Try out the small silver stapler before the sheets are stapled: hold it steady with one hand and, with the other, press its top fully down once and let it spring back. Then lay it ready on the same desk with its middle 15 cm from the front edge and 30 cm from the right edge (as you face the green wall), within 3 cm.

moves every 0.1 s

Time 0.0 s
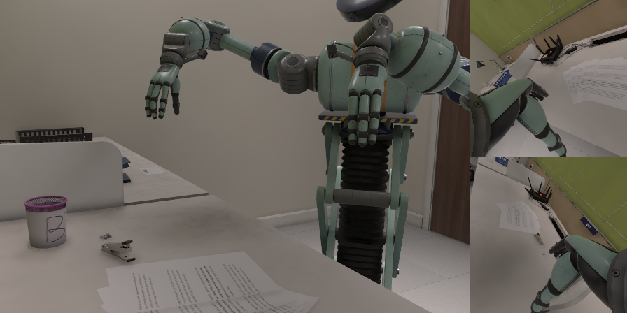C510 R454530581500600500471500404096t515488623i521606624m504606625r487607622e483473686 L559531478500600500529500596096t515512623i521394624m504394625r487393622e641514521

R500500502 L501499502
R498504494500501500500t500503501i500497501m500496500r500496500
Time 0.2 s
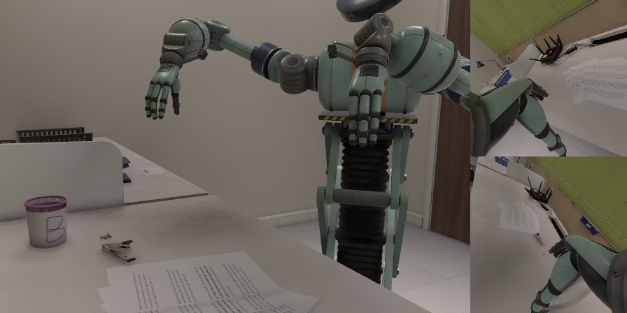C510 R454531581500600500471500404096t515488623i521606624m504606625r487607622e483473686 L559531478500600500529500596096t515512623i521394624m504394625r487393622e641514521

R494511481500503500500t500507501i500493501m500493500r500493500
R489517469500505501500t500510501i500490501m500490500r500490500
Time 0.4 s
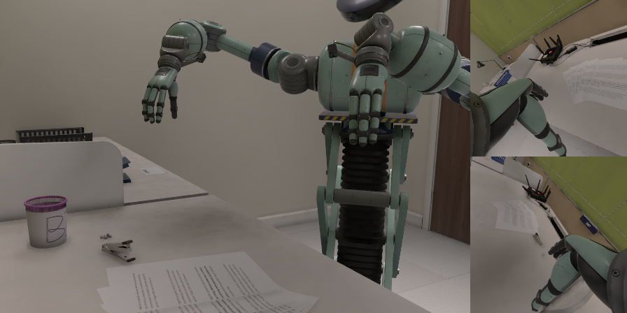C510 R452534575500600500468500405092t515493624i521600626m504601625r488601622e479474682 L559530478500600499529501596096t515512623i521394624m504394625r487393622e641514521

R487522461499506501500t500511500i500490500m500490500r500490500
R487523458499506501500t500510500i500490500m500489500r500490500
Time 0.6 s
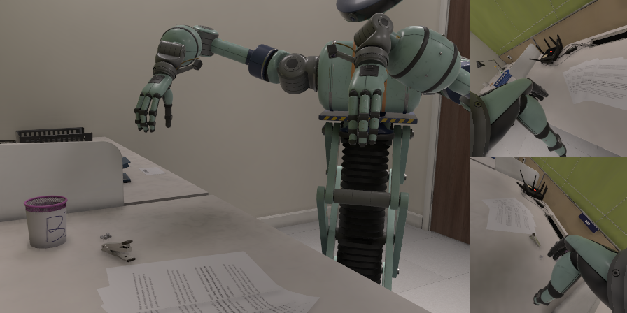C510 R450537567500600499465499407082t515499624i521595626m504596625r488596622e473478674 L559531478500600500529500596096t515512623i521394624m504394625r487393622e641514521

R487523458499506501500t500510500i500490500m500489500r500490500
R486523460498507501500t500511500i500490500m500489500r500489500 L501499502
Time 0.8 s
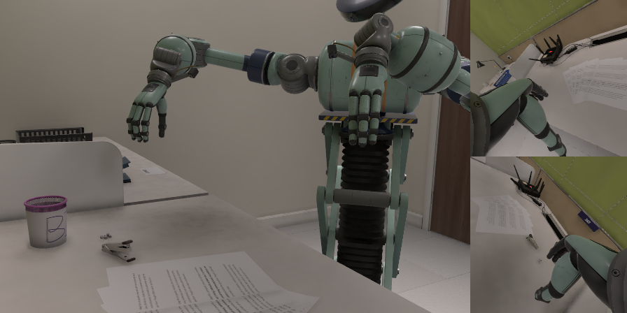C510 R446544555499600499459499409065t515506624i521586626m504587625r488588622e467488665 L559531478500600500529500596096t515512623i521394624m504394625r487393622e641514521

R485524461498507501500t500511500i500490500m500489500r500489500e481591446
R486524460499507501500t500504500i500499500m500499500r500494500e491588440
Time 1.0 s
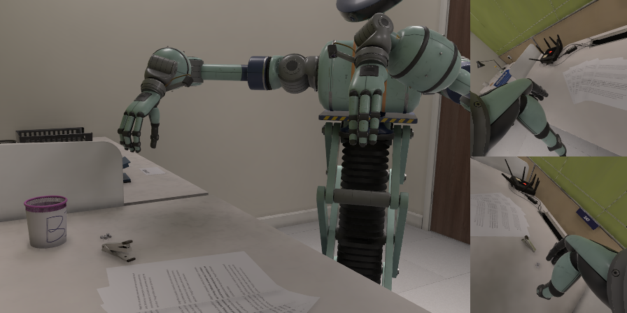C510 R442549546500600498454498411052t515513624i521580626m504580625r488581622e463504656 L559531478500600499529500596096t515512623i521394624m504394625r487393622e642514521

R488524458499506501500t501513498i500493499m500497499r500496500
R489525456499506502500t499500500i500497500m500497500
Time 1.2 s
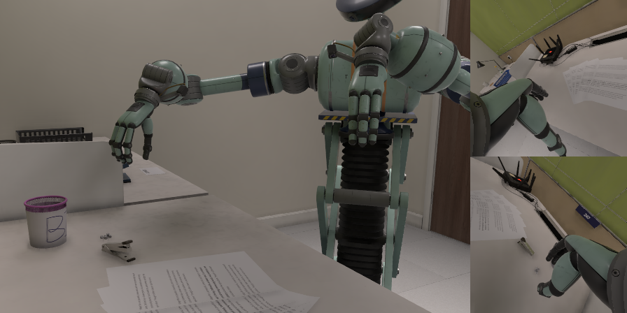C510 R439555536499600498450498413046t516518624i521578625m504580625r488579622e463518645 L559531478500600500529500596096t515512623i521394624m504394625r487393622e642514521

R489526457499507502500t500499500i500499500m500499500
R489526458499507501500t500508500i500495500m500497500
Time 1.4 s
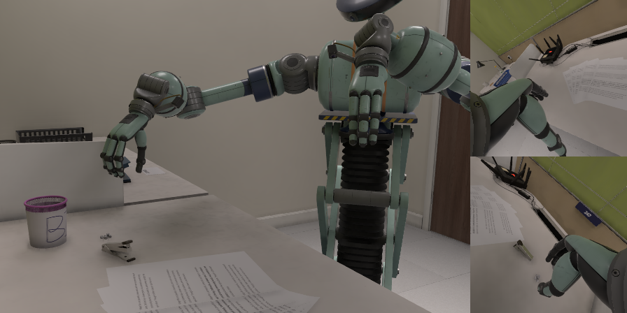C510 R437561527499600497445497416048t515516624i521578625m504579625r488578622e464527634 L559531478500600500529500596096t515512623i521394624m504394625r487393622e642514521

R488527459499506502500t500500501i500499500m500499500
R489529460499506502500t500499500
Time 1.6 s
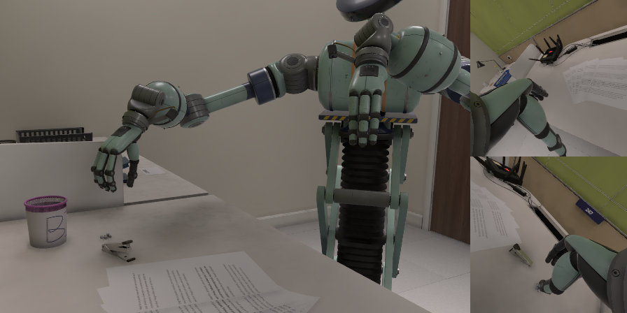C510 R434568517498600497441497419042t515520625i521575625m504578625r488578622e467532623 L559531478500600500529500596096t515512623i521394624m504394625r487393622e642514521

R489531462498506502500i500502500
R491532468498506502500
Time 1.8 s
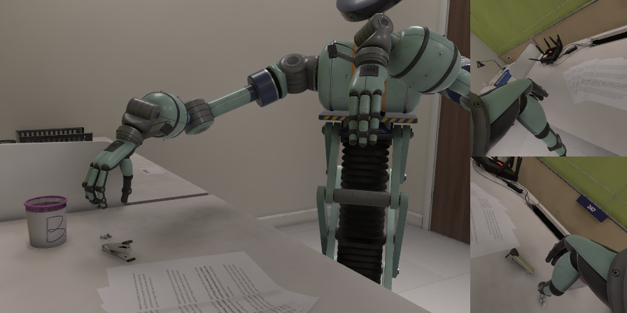C510 R431575509498600497438496422045t515517624i521577625m504578625r488578622e471536613 L559531478500600500529500596096t515512623i521394624m504394625r487393622e642514521

R493530475499505502500i500501500
R496522484499503501500
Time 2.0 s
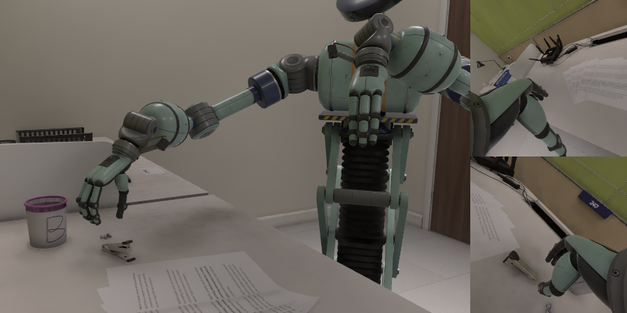C510 R430582504498600497435496424046t515517624i521577625m504578625r488578622e475538606 L559531478500600500529500596096t515512623i521394624m504394625r487393622e642514521

R499512493
R499503499499501501500
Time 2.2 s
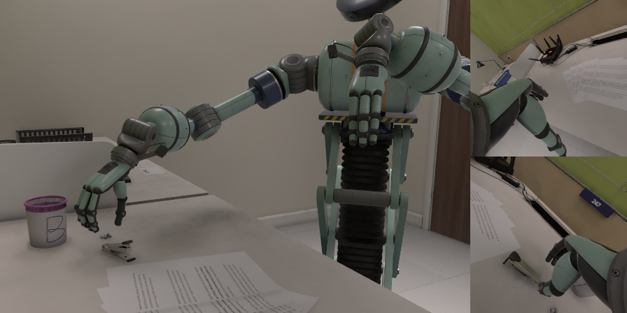C510 R429584502497600496434496425046t515517624i521577625m504578625r488578622e477539603 L559531478500600500529500596096t515512623i521394624m504394625r487393622e642514521

hold
R501499502
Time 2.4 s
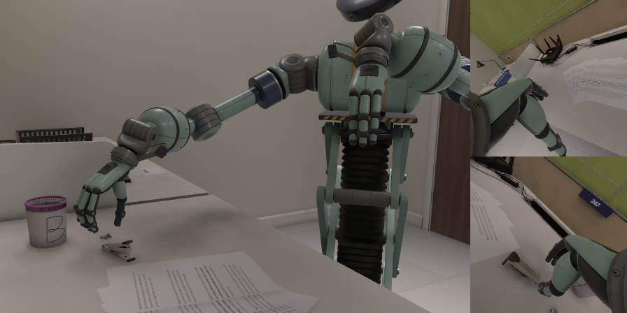C510 R429584502497600496434495425046t515517624i521577625m504578625r488578622e477539602 L559531478500600500529500596096t515512623i521394624m504394625r487393622e642514521

hold
hold
hold
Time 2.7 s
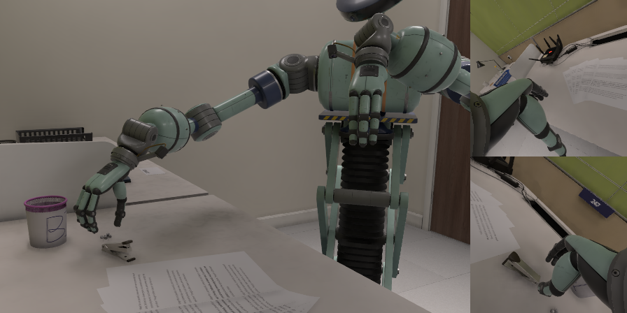C510 R429584502497600496434495425046t515517624i521577625m504578625r488578622e477539602 L559531478500600500529500596096t515512623i521394624m504394625r487393622e642514521

hold
R502497503
hold
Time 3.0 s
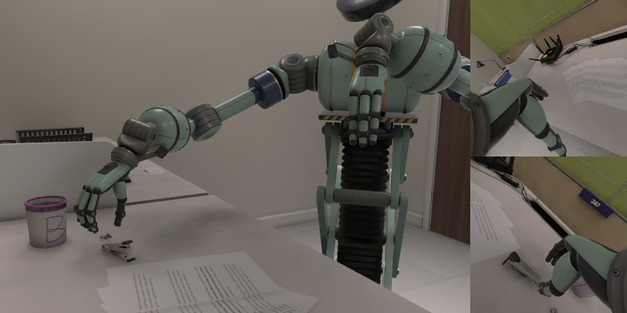C510 R430584502497600496434495425046t515517624i521577625m504578625r488578622e477539603 L559531478500600500529500596096t515512623i521394624m504394625r487393622e642514521

R501498503
hold
hold
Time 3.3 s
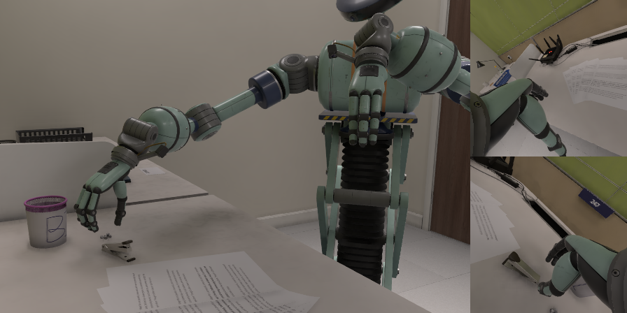C510 R429584502497600496434495425046t515517624i521577625m504578625r488578622e477539603 L559531478500600500529500596096t515512623i521394624m504394625r487393622e642514521

R504510500t500501500i500498500m500499500r500498500
R506521498t500505500i500495500m500495500r500495500
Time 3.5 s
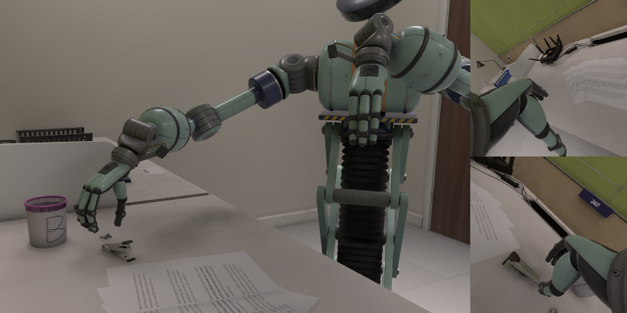C510 R430585502497600496434495425045t515517624i521577625m504578625r488578622e477539602 L559531478500600500529500596096t515512623i521394624m504394625r487393622e642514521

R506525498r500495500
R503520501500500501500t500504500i500495500m500495500r500495500
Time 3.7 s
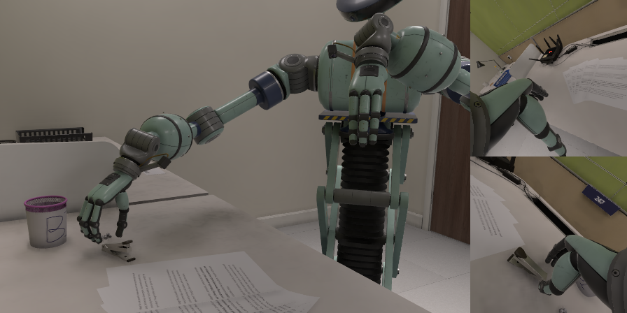C510 R431591501497600496434495425038t515520624i521573625m504574625r488574622e479541601 L559531478500600500529500596096t515512623i521394624m504394625r487393622e642514521

R502513502t500504500i500495500m500495500r500495500
R501506503i500495500m500495500r500495500
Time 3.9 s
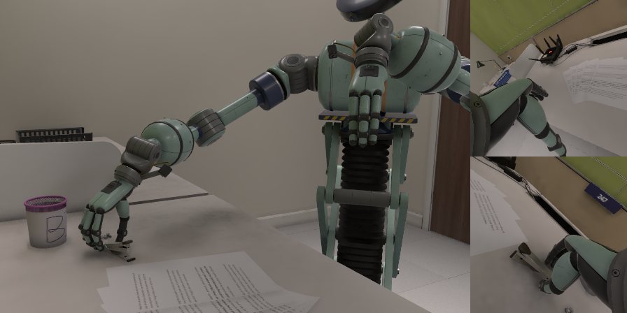C510 R431594501496600496434495425035t515521624i521571625m504572625r488572622e480543601 L559531478500600500529500596096t515512623i521394624m504394625r487393622e642514521

R501502503t500503500i500495500m500495500r500495500
Rt500504500i500495500m500495500r500495500
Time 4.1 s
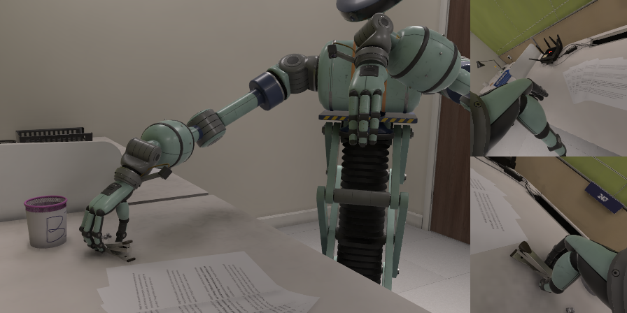C510 R431595501496600496434495425029t515524624i521567625m504568625r488568622e480543601 L559531478500600500529500596096t515512623i521394624m504394625r487393622e642514521

Rt500504500i500495500m500495500r500495500
Rt500504500i500495500m500495500r500495500
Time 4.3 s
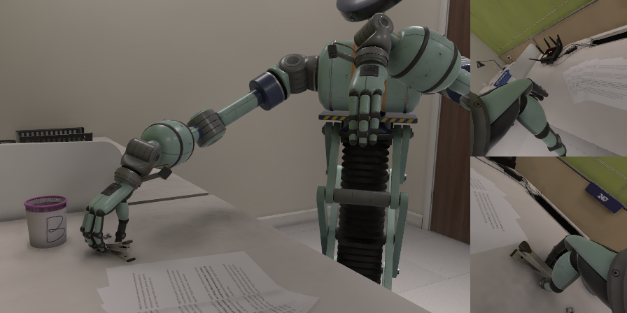C510 R431595501496600496434495425025t515525624i521565625m504565625r488566622e480543601 L559531478500600500529500596096t515512623i521394624m504394625r487393622e642514521

Rt500504500i500495500m500495500r500495500
Rt500504500i500495500m500495500r500495500
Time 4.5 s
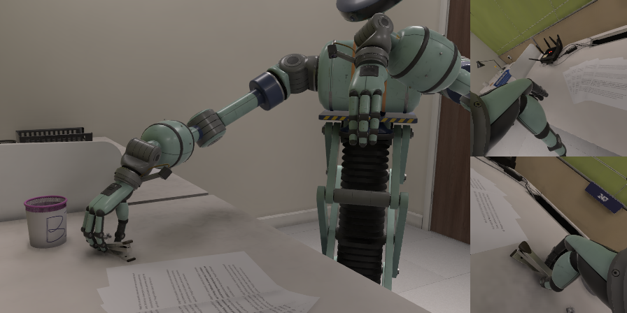C510 R431595501496600496434495425018t515528624i521561626m504561625r488562622e480543601 L559531478500600500529500596096t515512623i521394624m504394625r487393622e642514521

Rt500505500i500494500m500495500r500495500 Lt511493502i500495498m500498500
Rt500499500i500500499m500498500r500494500 Lt543468499i502485493m500490498r500495498
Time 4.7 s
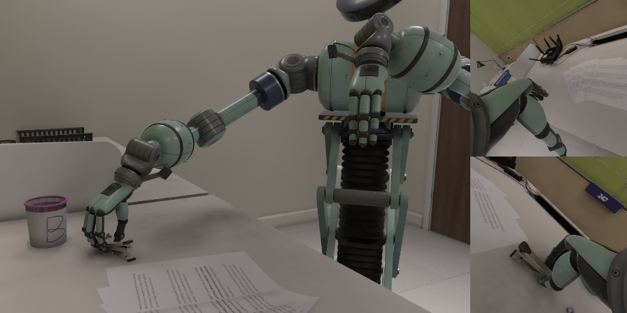C510 R431595501496600496434495425016t515529625i521559626m504559626r488558622e480543601 L559531478500600500529500596096t518511624i521393624m504393625r487393622e642514521

Rt500505498i500497498m500500499 Lt559437483i504470481m500476494r498486495
Rt500506498i500497499 Lt543416463i505472479m500462483r496472485
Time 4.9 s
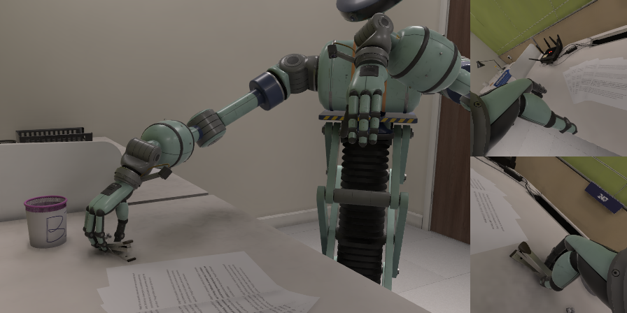C510 R431595501496600496434495425016t515528625i521559626m504559626r488556622e480543601 L559531478500600500529500596093t545494625i522384620m504387624r487390620e642514521

Rt500507499m500499500r500498500 Lt499415453i504477479m500466480r496471481
Rt500505499m500498499 Lt483446468m500484488r497480485
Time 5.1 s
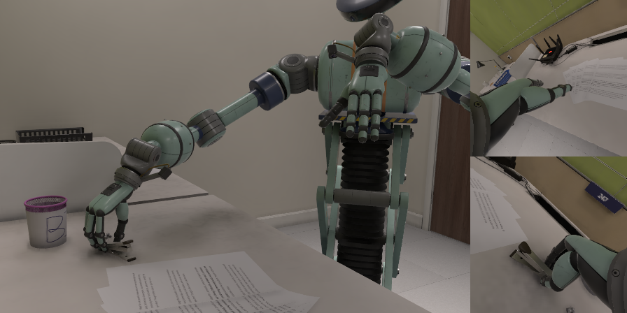C510 R431596501496600496434495425015t515529624i521560626m504560625r488554622e480543601 L559531478500600500529500596049t578423590i526362603m504354610r484366608e642514521

Ri500496499 Lt483477487i500497497m501492492r499493494
Rm500498499 Lt491496499i497508508m500501501
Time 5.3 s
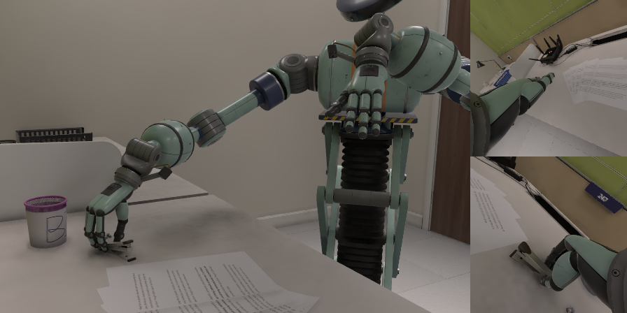C510 R431595501496600496434495425015t515529624i521559626m504560625r488553622e480543601 L559531478500600500529500596032t562400576i527356597m504350605r483358601e642514521

Lt495509508i491535526m499529518r501519513
Rt501505499i499496499 Lt490524512i490566528m500583514r503565517
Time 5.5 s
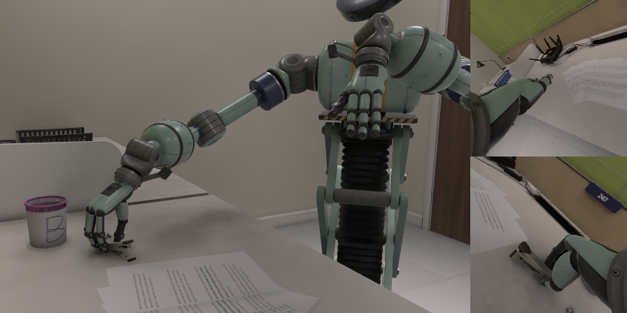C510 R431595501496600496434495425015t515529624i522559626m504559625r488553622e480543601 L559531478500600500529500596023t558401579i522369610m504357612r483363606e642514521

Lt481537509i494574517m502599474r506594486
Lt469544497i499556503m503568451r506575452
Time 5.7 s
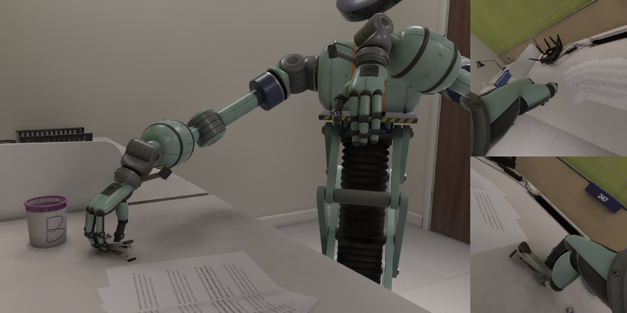C510 R431595501496600496434495425015t515529624i521559626m504559625r488553622e480543601 L559531478500600500529500596000t548422589i516420629m504432616r486427617e642514521

Lt474533493i501527497m502524459r504533451
Lt485518494r501505475
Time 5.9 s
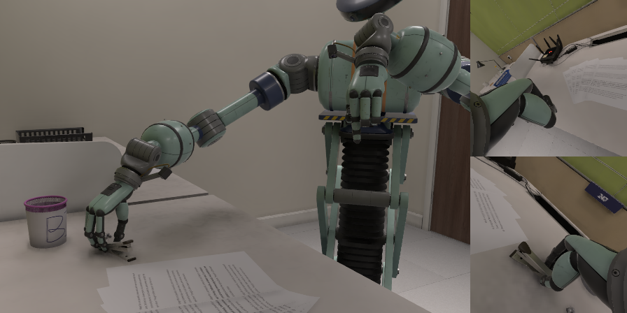C510 R431595501496600496434495425015t515529624i521559626m504559625r488553622e480543601 L559531478500600500529500596000t533442585i516442627m506455583r490459581e642514521

Lm500501496r500500492
Lt498502499i500504499
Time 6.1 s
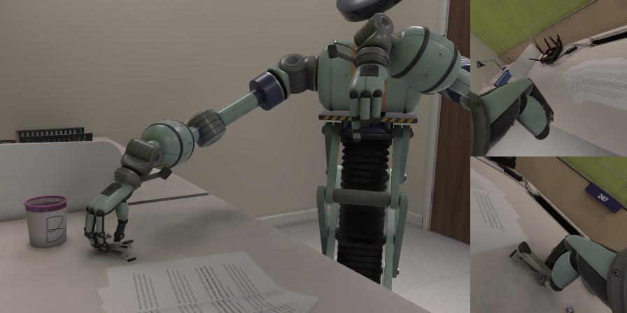C510 R431595501496600496434495425015t515529624i521559626m504559625r488553622e480543601 L559531478500600500529500596000t524454581i517449626m506456575r490460567e642514521

R502498502t501509498i500494498m500497499 L500499502t498502499m500500499
R504493503500499500500t501513497i500492497m500496499 L493504508499504501500i500502499
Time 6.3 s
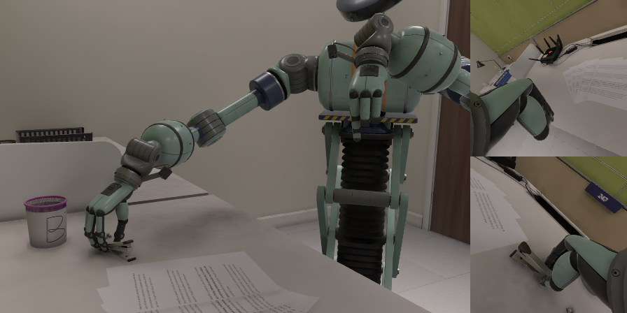C510 R431595501496600496434495425015t515529624i521559626m504559625r488553622e480543601 L559531478500600500529500596000t523455581i517450625m506456575r490460566e642514521

R508486505500498500500 L485511516498509502500
R520485512499495500500 L479516522497513503500
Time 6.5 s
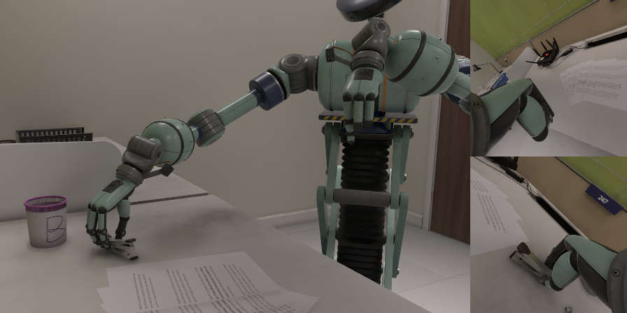C510 R432593501496600496436495424014t515530624i521559626m504559625r488553622e479543602 L556533481499600498535502594000t522456580i517452624m506456574r490460566e641516522

R535489519499492500500e491504522 L475517525496515504500t499500500
R544494523500491499500 L473519527496517505500
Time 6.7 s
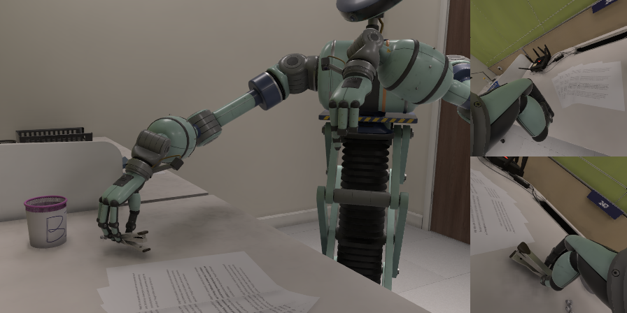C510 R437591504496600495439494421014t515530624i521559626m504559625r488553622e476544610 L551536484496600496543505590000t522456580i517452624m506456574r490460566e641520522

R546497524500491499500 L472520528497517505500
R547499524500490499500 L473521527497517504500
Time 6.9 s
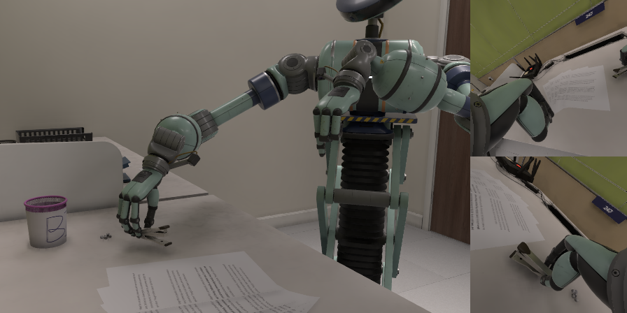C510 R447590509496600495445494417014t515530624i521559626m504559625r488553622e474544618 L545541490492600494554509584000t521456580i517452624m506456574r490460566e640524524

R547500523500490499500 L472521527496517504500
R547500524501491499500 L472521527496517505500
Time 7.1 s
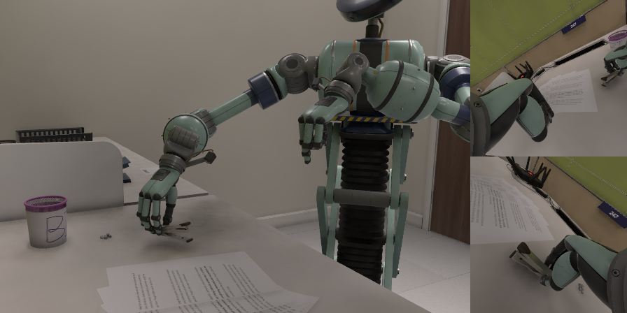C510 R460590515497600495453494412014t515530624i521559626m504559625r488553622e472545624 L537547497488599493566514574000t521456580i517452624m506456574r490460566e638528525

R547500524501491499500 L473522527497517505500e493516507
R547500524500490499500 L474523526497518505500
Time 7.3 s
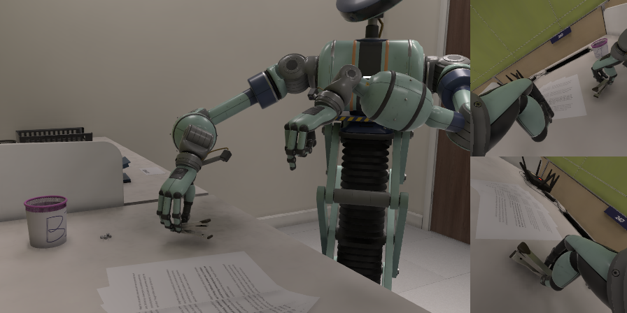C510 R470590520497600495459494409014t515530624i521559626m504559625r488553622e472544629 L530552503483598492575518564000t521456580i517452624m506456574r490460566e637532526

R546501524500490500500 L474523525496517505500
R539506520500492500500 L474524525496517505500
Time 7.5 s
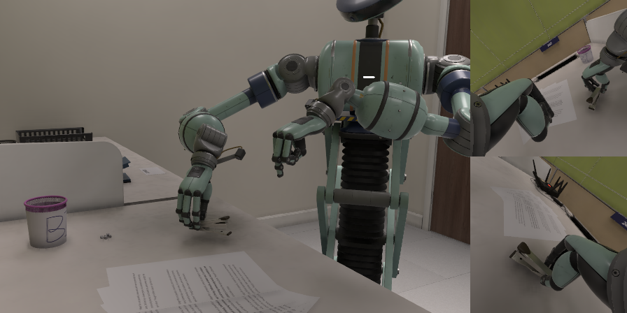C510 R480591525497600495466494406014t515530624i521559626m504559625r488553622e471544634 L524557508479597492582522553000t521456580i517452624m506456574r490460566e635535528

R528511514500494499500 L474526526497517504500
R515512509500496499500 L475528524497517504500
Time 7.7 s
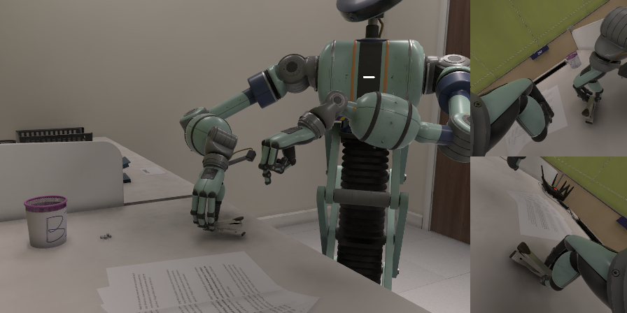C510 R486592527497600494470494405014t515530624i521559626m504559625r488553622e471545636 L520561512476597492586525544000t521456580i517452624m506456574r490460566e633539530

R506509504 L476529523496517505500
R502505502 L480530520497515505500
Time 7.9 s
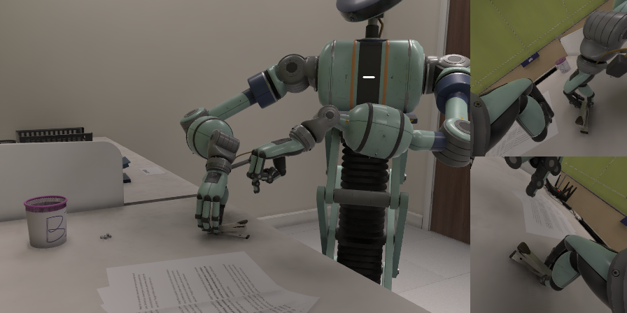C510 R488595528498600494472494404014t515530624i521559626m504559626r488553622e472546636 L512569518471595493591530528000t521456580i517452624m506456574r490460566e631542532

R501501501500499500500 L484529517497513504500
L490521511498509502500
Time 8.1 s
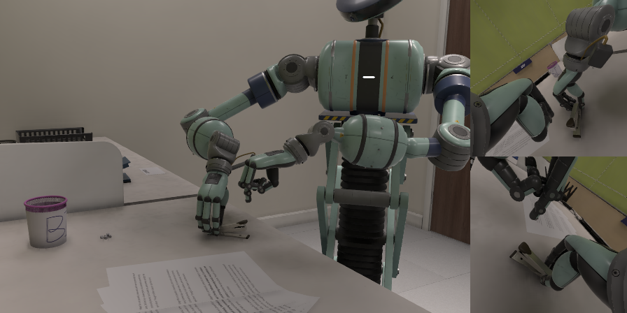C510 R489596528498600495473494404014t515530624i521559626m504559626r488553622e472546636 L508576521467594494593533518000t521456580i517452624m506456574r490460566e629544535

L496512507499505501500
L499504504
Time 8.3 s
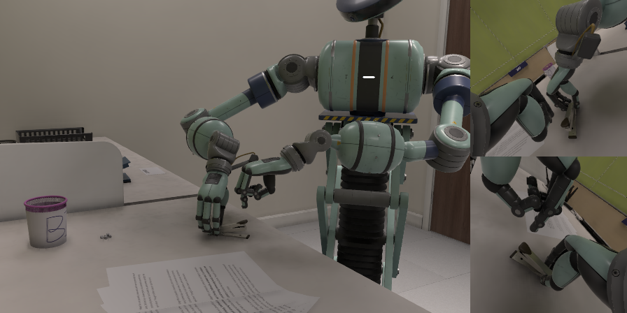C510 R489596528498600495473494404014t515530624i521559626m504559626r488553622e472546636 L507579523466594495593534514000t521456580i517452624m506456574r490460566e628545535

R500500502
hold
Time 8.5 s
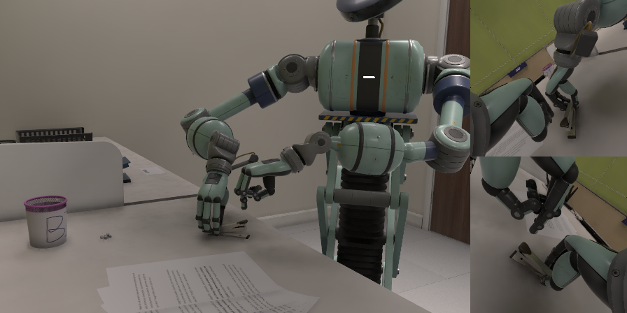C510 R489596528498600495473494404014t515530624i521559626m504559626r488553622e472546636 L507579523466594495593534514000t521456580i517452624m506456574r490460566e628545536

hold
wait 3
Rm501495498 L502499504
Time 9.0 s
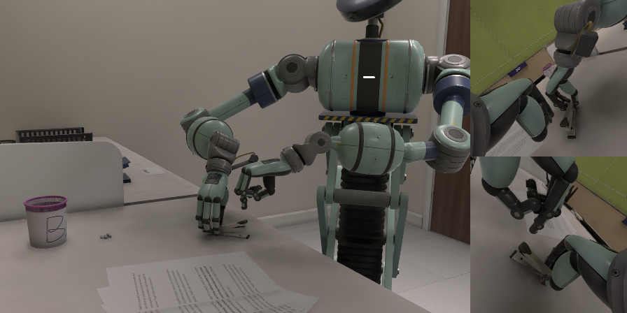C510 R489596528498600495473494404014t515530624i521559626m504559626r488553622e472546636 L507579523466594495593534514000t521456580i517452624m506456574r490460566e628545536

hold
L501499503
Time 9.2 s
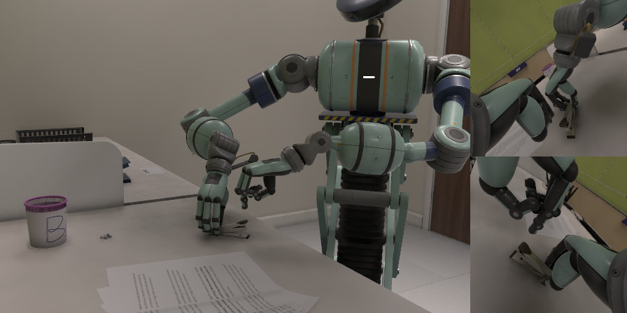C510 R489596529498600495473494404014t515530624i521559626m504559626r488553622e472546636 L507579523466594495593534514000t521456580i517452624m506456574r490460566e628546536

hold
hold
L499510506500501500500e495499501
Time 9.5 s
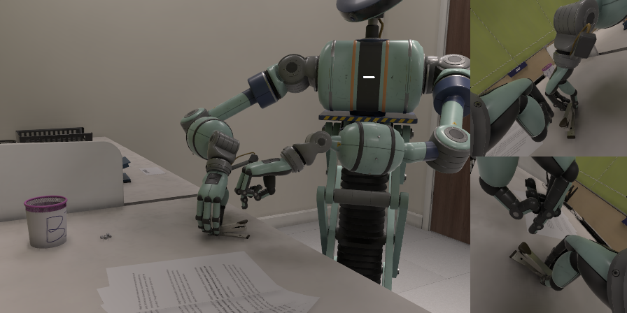C510 R489596529498600495473494404014t515530624i521559626m505559626r488553622e472546636 L507579523466594495593534514000t521456580i517452624m506456574r490460566e628546536

L498520509
L500522506
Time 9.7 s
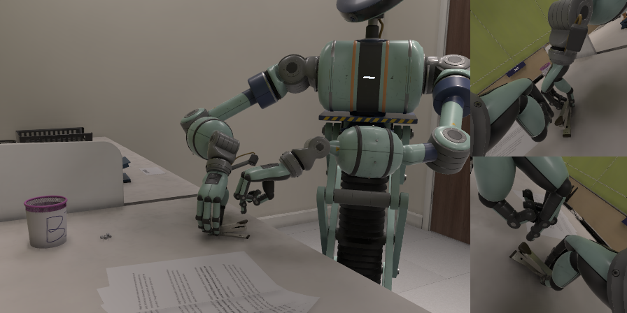C510 R489596529498600495473494404014t515530624i521559626m505559626r488553622e472546636 L506583525466594495593534513000t521456580i517452624m506456574r490460566e628547536

L502520503
R500500501 L504520502
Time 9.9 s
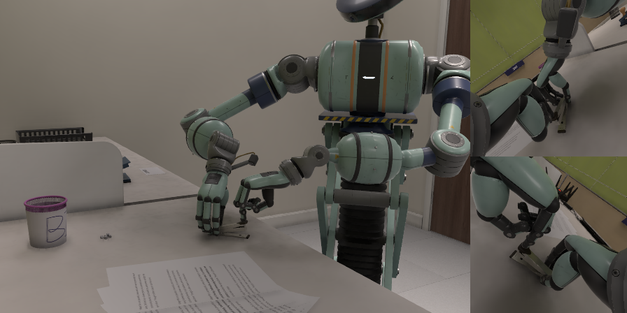C510 R489596529498600495473494404014t515530624i521559626m505559626r488553622e472546636 L506588525466594495593534513000t521456580i517452624m506456574r490460566e628549538

L504521502i499497501
L504521502
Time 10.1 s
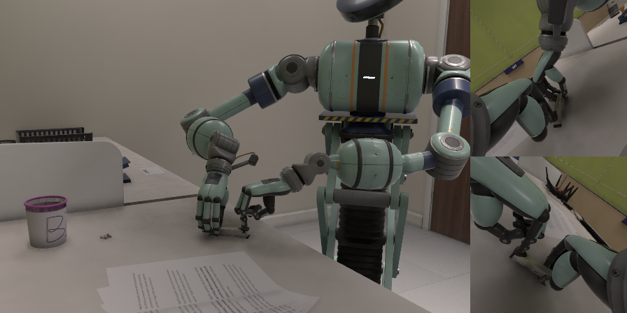C510 R489596529498600495473494404014t515530624i521559626m505559626r488553622e472546636 L507592525465594495593535513000t521456580i517452624m506456574r490460566e628551539

L504520502
L504520502
